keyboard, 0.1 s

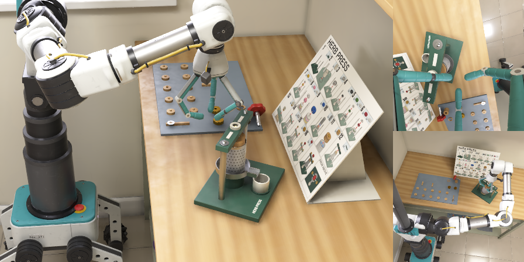R 45 843 1312, 1 100 -1, -78 1 62, 31, tips 0 -22 168, 19 10 168, -19 11 168. Base. Camera 1025, 1 55 83, 100 -2 0

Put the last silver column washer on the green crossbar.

> a8 f11 w19 q3
